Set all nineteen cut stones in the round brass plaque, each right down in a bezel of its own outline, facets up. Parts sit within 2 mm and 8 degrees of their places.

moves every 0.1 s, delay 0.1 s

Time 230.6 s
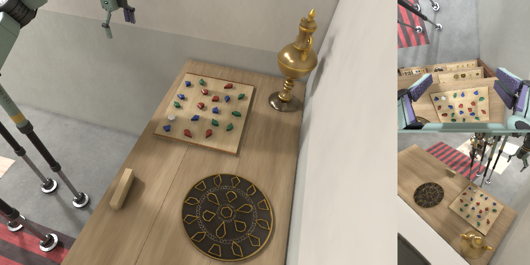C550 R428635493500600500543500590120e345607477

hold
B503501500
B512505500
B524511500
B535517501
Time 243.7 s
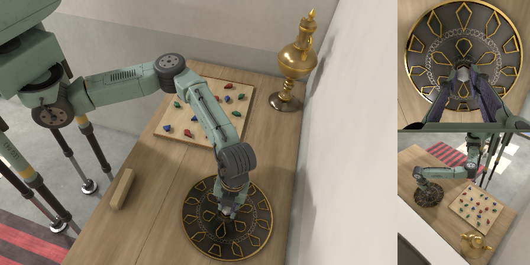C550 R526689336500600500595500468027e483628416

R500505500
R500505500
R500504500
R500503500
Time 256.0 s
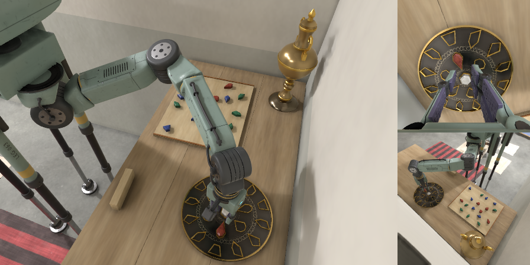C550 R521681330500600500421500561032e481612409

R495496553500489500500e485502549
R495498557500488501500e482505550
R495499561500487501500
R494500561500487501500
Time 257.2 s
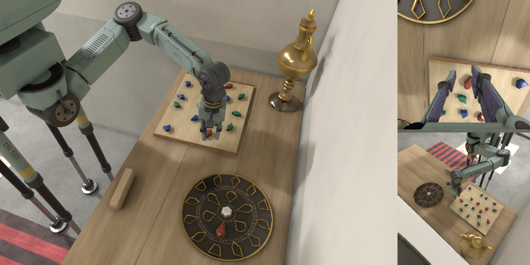C550 R515681403500600499401500513032e448611462

R498510523501495501500
R499510515
R499509508500498500500
R500506502
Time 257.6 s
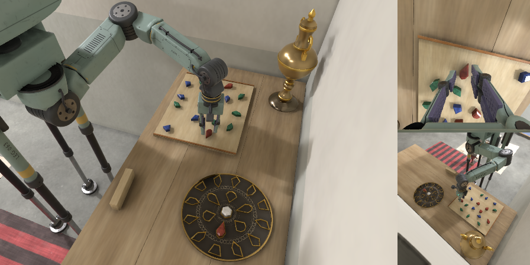C550 R514685412500600500400500507032e443612466

R500504500
hold
hold
hold
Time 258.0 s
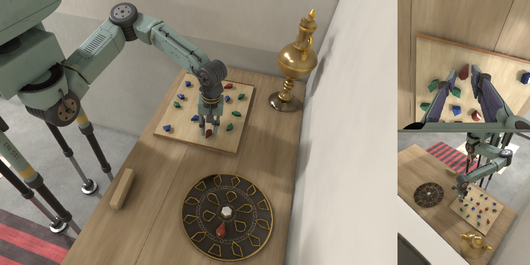C550 R514687412500600500400500506032e442614467

R500503500
R500507500
R500508500500501500500
R500507500
R500505500
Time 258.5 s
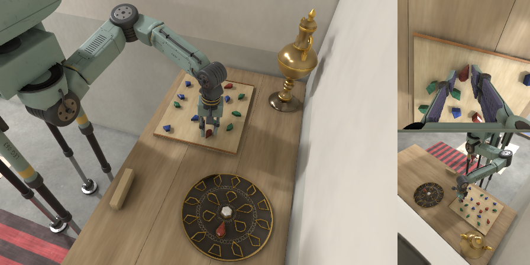C550 R514689412500600500400500507032e443615467

R500503500
hold
R500500500500500500468
hold
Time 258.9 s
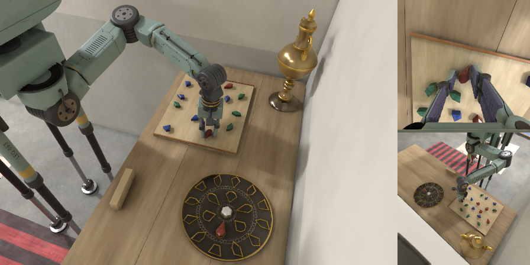C550 R514690412500600500400500507032e443616467

R500500500
hold
hold
hold
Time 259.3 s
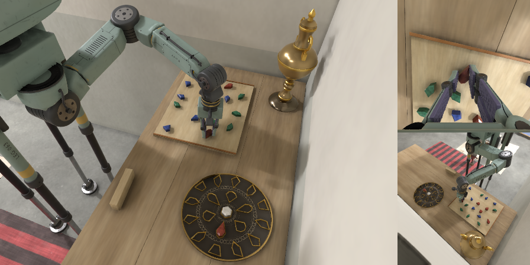C550 R514690412500600500400500507022e443616467

hold
hold
hold
hold
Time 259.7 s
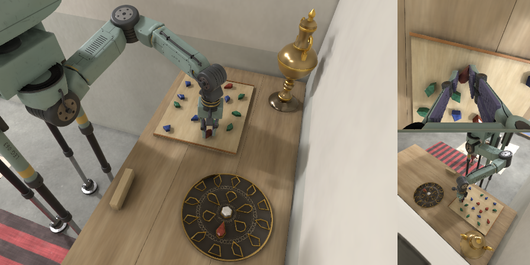C550 R514690412500600500400500507021e443616467

R500496500
R500492500
R500487500
R500485499
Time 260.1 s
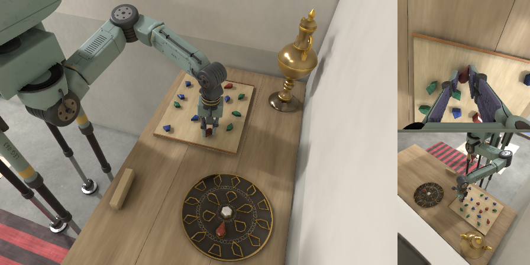C550 R514688412500600500400500507021e443615467

R502485494500502500500
R505486487500504500500e508492492
R509488476500508500500e517493486
R512491466500512500500e524496481
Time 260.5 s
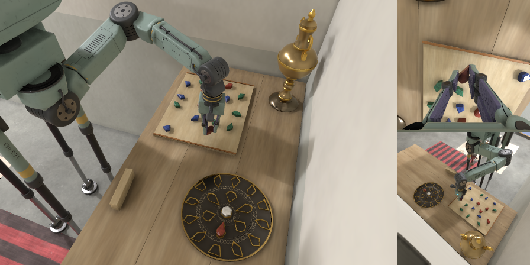C550 R515682408500600500401500511021e444612465

R516494455500516500500
R519496447500518500500
R520498443500520500500
R520499442500521499500e537505460
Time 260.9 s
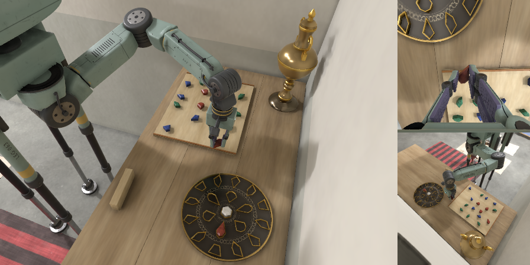C550 R522679389499600500406499535021e457612455

R520500444500520499500e533504458
R521500443500520499500e531505455
R521502441499520499500e530509452
R521503442499520499500e526510451
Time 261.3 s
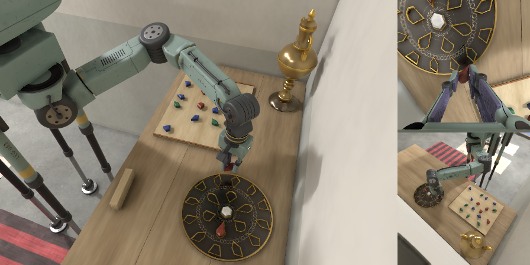C550 R531679364499600500421499561021e472615436

R518505448500518499500e521511453
R515508457500516499500e516510459
R512510468500512499500
R509510478499508499500
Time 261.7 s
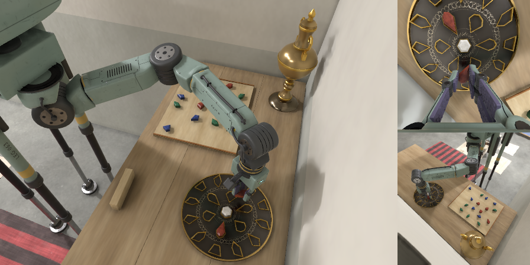C550 R538682343499600501439499579021e482619416

R506510487499505499500
R503509494
R501506498
R500504500
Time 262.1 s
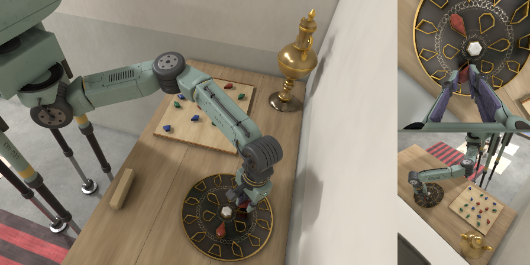C550 R540686338500600500444500583021e484622409

hold
R500501500
hold
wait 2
R500502501
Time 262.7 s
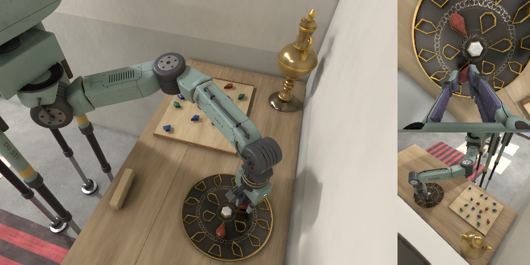C550 R540687338500600500444500583021e484623409

R500504501
R500506501
R501505500
R501505500
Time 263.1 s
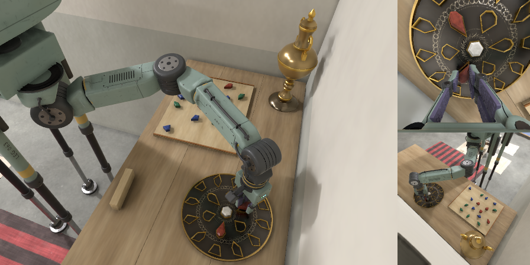C550 R540689338500600500444500583021e484624410

R500505500
R500505500
R500505500
R500504500
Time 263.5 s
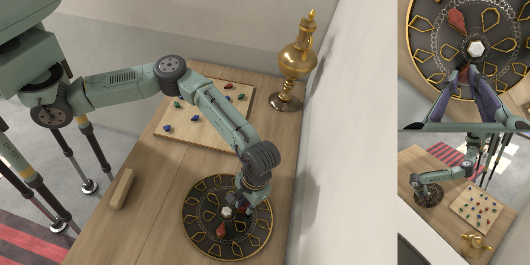C550 R540691338500600500444500583021e484625410

R500503500
hold
hold
hold
R500500500500500500510
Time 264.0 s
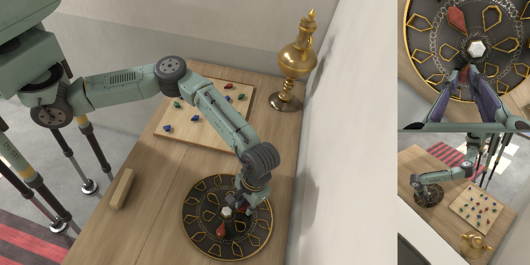C550 R540692338500600500444500583021e484626410

R500500500500500500507
hold
hold
hold
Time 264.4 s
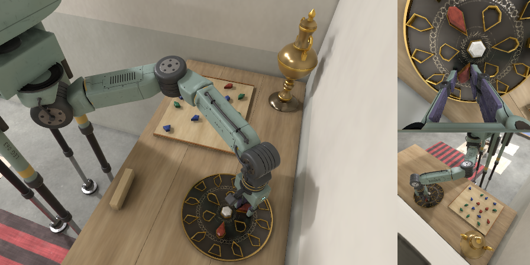C550 R540692338500600500444500583028e484626410

hold
R500496500
R500492500
R500487500e499490498
R500484501500500500507
R498482506500498500500
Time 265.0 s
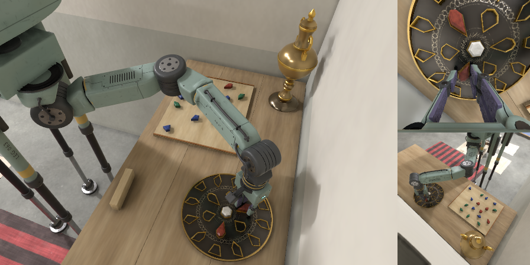C550 R540689338500600500444500583028e484624409

R496484514500496500500
R495486526500492500500
R492489537500489500500
R490492549500486501500e484490542
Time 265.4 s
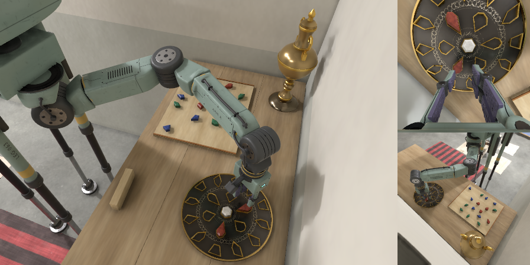C550 R539682344501600500438500579035e482620415

R488495556500484501500e479489546
R487497560500482501500e475492548
R486499562500481501500e472493547
R486500563500481501500e469492544
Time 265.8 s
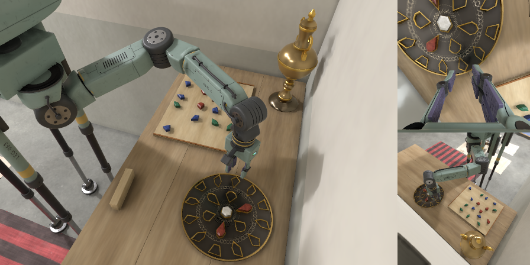C550 R534679367500600500422501563035e473616435

R486500563500482501500
R487500562501482501500
R487500563501481500500
R486501564500481500500e463496532
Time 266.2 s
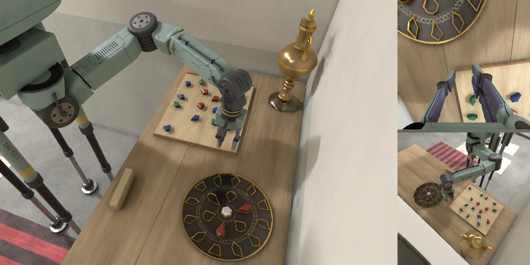C550 R528679394500600500408500539035e459614453

R486500562500482501500e464495527
R487500563500482501500e465497524
R487500563500481501500e466498521
R487500562501481500500
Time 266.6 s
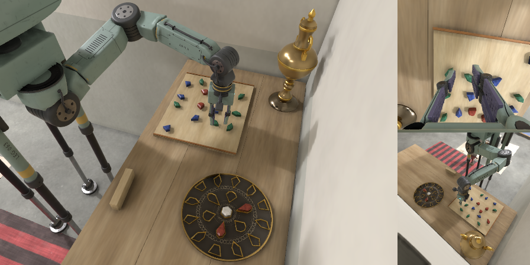C550 R522679421500600499401500512035e443612466

R486500563501481500500
R486501561500482500500e471502514
R487503561500482501500e474501511
R489506555501484500500e480502508
